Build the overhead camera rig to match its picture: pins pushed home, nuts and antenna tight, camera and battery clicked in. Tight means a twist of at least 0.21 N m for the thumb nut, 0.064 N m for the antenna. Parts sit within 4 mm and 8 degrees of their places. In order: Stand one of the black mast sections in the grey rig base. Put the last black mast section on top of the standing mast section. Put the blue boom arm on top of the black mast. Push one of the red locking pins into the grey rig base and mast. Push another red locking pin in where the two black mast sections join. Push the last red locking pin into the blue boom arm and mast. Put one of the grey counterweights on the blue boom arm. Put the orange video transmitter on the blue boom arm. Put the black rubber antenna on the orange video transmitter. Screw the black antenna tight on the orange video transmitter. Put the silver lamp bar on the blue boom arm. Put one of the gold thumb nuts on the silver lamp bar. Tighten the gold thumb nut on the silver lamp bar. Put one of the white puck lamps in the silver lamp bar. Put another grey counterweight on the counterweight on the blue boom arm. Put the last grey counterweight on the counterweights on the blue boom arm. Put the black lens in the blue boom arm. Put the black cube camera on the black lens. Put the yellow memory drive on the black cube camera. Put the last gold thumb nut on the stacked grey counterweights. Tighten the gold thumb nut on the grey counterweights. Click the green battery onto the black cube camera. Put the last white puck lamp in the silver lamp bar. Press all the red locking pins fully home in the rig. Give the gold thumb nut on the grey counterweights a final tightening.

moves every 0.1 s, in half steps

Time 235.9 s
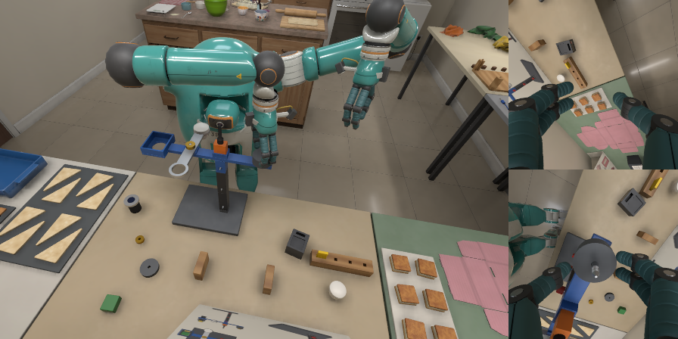C546 R506620375501600498531498405057t500463645i512537647m488537647e431565382 L568595386502598479566514574050t500534645i512467647m488467647e607571452

R499474498
R494450492
R479450468
R464464442500502500500
R449480415
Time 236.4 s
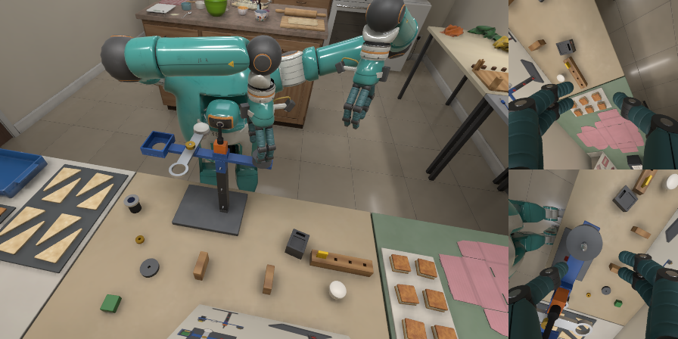C546 R501610368501600498531498405064t500459645i512540647m488540647e429562383 L568595386502598479566515574050t500534645i512467647m488467647e607571452

R438494399500504500500e466510491
R430504393e467514489
R428506397500504500500e472518489
R423520403e469526486
R420536413498504501500e464528485
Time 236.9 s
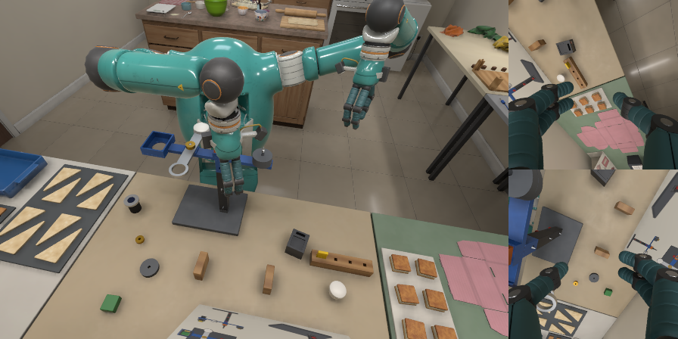C546 R483611341501600500528499404064t500459645i512540647m488540647e420567380 L568595386502598479566514574050t500534645i512467647m488467647e607571452

R413554427498504501500
R414570445
R414580465500502500500
R417588479500504500500
R420596490500504500500e426540501
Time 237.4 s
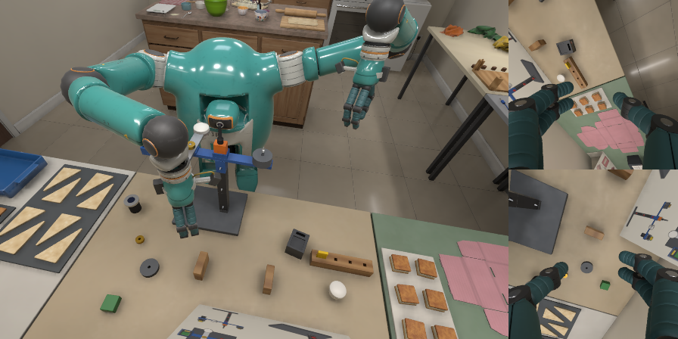C546 R460631328501600499525499403064t500459645i512540647m488540647e404578377 L568595386502598479566515574050t500534645i512467647m488467647e607571452

R422600496500504500500e428538507
R423600500500504500500
R423598500
R423602500500502500500
R423600500500504500500
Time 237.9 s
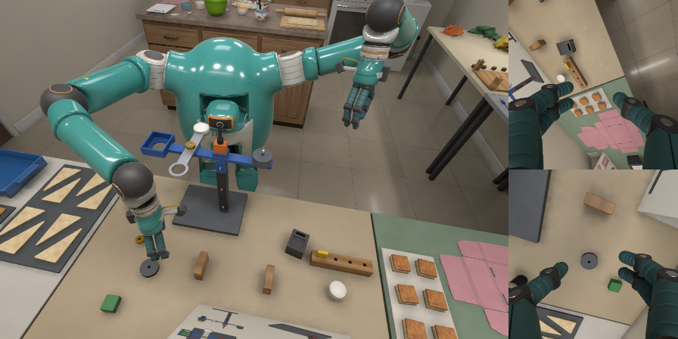C546 R439658327501600499522499402064t500459645i512540647m488540647e386590379 L568595386502598479566515574050t500534645i512467647m488467647e607571452

R423600500e454542515
R426598501500502500500e462540516
R438596501500502500500e473542510
R453588500500502500500
R474576502
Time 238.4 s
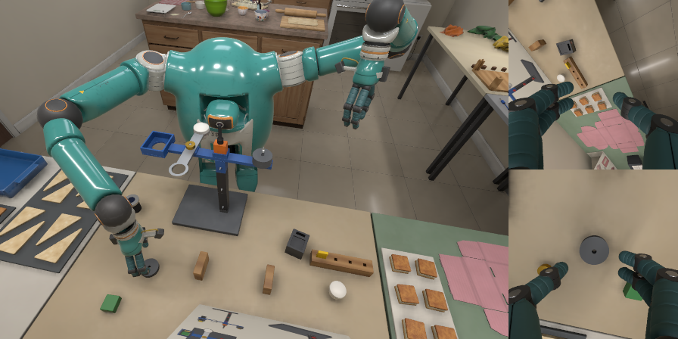C546 R421684328500600500519500402064t500459645i512540647m488540647e376602382 L568595386502598480566514574050t500534645i512467647m488467647e607571451

R492550499
R500528500
hold
hold
hold
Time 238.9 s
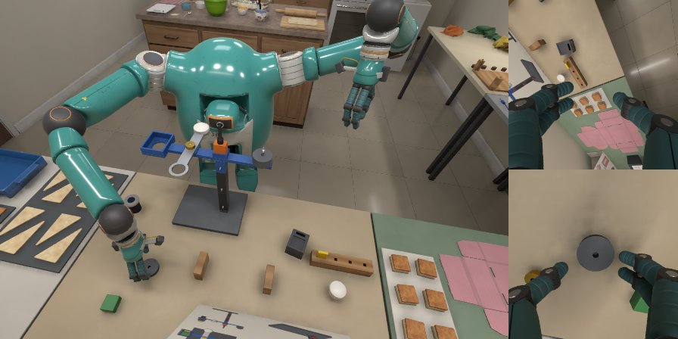C546 R420691327500600500519500402064t500459645i512540647m488540647e377606382 L568595386502598479566515574050t500534645i512467647m488467647e607571452

R506514498
R512528499500502500500t500504500i500496500m500496500
R510532500t500505500i500495500m500495500
R504526499t500505500i500495500m500495500
R502516499t500505500i500495500m500495500
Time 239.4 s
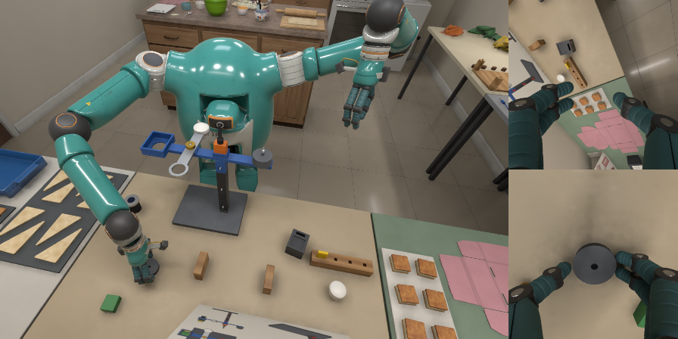C546 R422698327500600500518500402055t500464645i512536647m488536647e379610381 L568595386502598479566514574050t500534645i512467647m488467647e607571451

Rt500505500i500495500m500495500
Rt500505500i500495500m500495500
Rt500501500i500499500m500499500
Rt500508499i500493499m500494499
Rt500517496i500486497m500487497
R498496501t500525492i500480495m500481495
R500474500t500523492
R506446498t500524492i500479494m500480495
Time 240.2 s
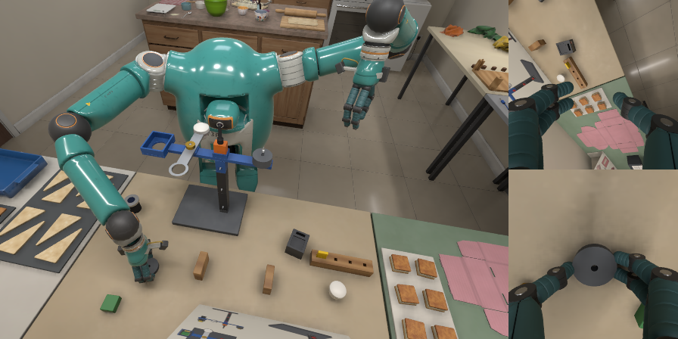C546 R421696327500600500518500402047t500469645i512532647m488532646e379610381 L568595386502598480566514574050t500534645i512467647m488467647e607571451

R525430496e505458496
R543426501500498500500
R567424500
R586422498500496500500
R596422498
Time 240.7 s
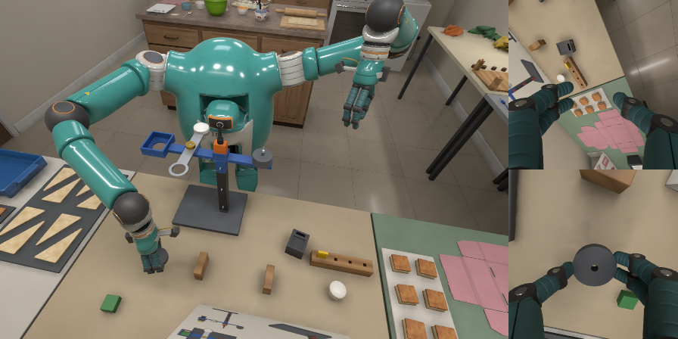C546 R435677327500600499520499402046t500469645i512532647m488532646e384600378 L568595386502598479566514574050t500534645i512467647m488467647e607571452

R596420498500496500500e566462478
R596420501e571460482
R595418504500496500500e574462485
R593418511500496500500e572464489
R590416517500496500500e570460493
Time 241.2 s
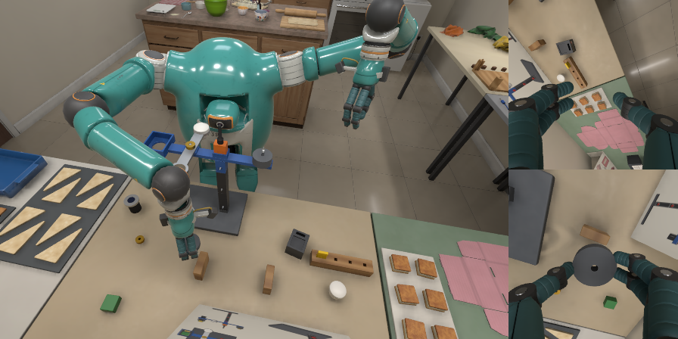C546 R461655328500600500524500403046t500469645i512532647m488532646e403590374 L568595386502598479566514574050t500534645i512467647m488467647e607571452

R586416528500496500500e564458499
R583414538500496500500e559456506
R576414548500496500500e552454509
R570416557500496500500e544452512
R563418565500496500500e538452514
